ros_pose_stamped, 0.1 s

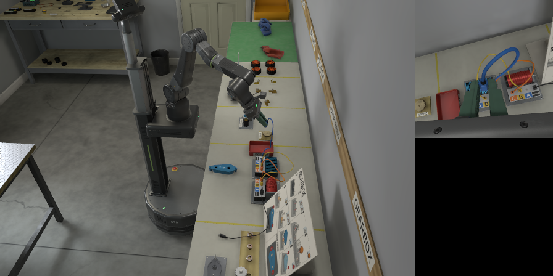R 576 -421 363, 58 0 -81, -14 -99 -10, 12. Base. Camera 510 -1749 1350, -12 77 -63, 99 12 -5
pose: {position: {x: 0.5762, y: -0.4208, z: 0.3630}, orientation: {x: -0.949, y: 0.080, z: -0.305, w: 0.025}}
gripper: {position: 0.0121}
base: {forward: 0.0000, left: 0.0000, turn_left: 0.000}

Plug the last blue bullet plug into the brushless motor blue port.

pose: {position: {x: 0.5989, y: -0.4752, z: 0.3407}, orientation: {x: -0.928, y: 0.024, z: -0.372, w: 0.006}}
gripper: {position: 0.0001}
base: {forward: -0.0001, left: 0.0000, turn_left: 0.000}
